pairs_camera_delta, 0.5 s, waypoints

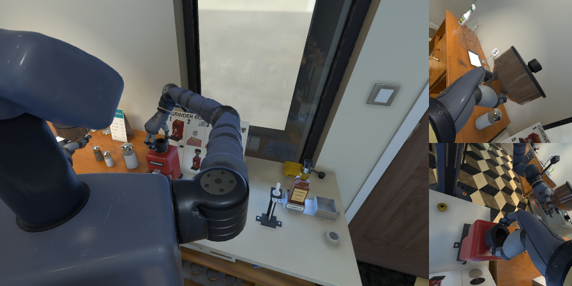R -234 4 884, -1 80 60, -65 45 -61, 52, tips 16 13 124, 25 80 126, 6 79 125, -10 43 56, -22 42 51. L -498 -21 799, 47 -49 74, 88 24 -40, 18, tips 18 -38 124, 24 -80 129, 3 -63 127, -13 -113 120, -31 -111 98. Base. Camera 763, 0 -80 -59

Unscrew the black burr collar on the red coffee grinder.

R: position x=+0 y=-1 z=+0 rotation rx=-0.1 ry=-3.4 rz=-3.2 grip=-14 thumb thumb_x=+0 thumb_y=+27 thumb_z=-5 index index_x=-2 index_y=-15 index_z=-2 middle middle_x=+0 middle_y=-15 middle_z=-3 ring ring_x=+0 ring_y=+0 ring_z=+0 little little_x=+0 little_y=+0 little_z=+0 | L: position x=+0 y=-1 z=+0 rotation rx=+0.0 ry=+0.0 rz=+0.1 grip=-15 thumb thumb_x=+3 thumb_y=-19 thumb_z=-6 index index_x=-1 index_y=+11 index_z=-1 middle middle_x=+0 middle_y=+4 middle_z=-1 ring ring_x=+0 ring_y=+0 ring_z=+0 little little_x=+0 little_y=-1 little_z=-1 | base forward=+0 left=+0 turn_left=+0.1
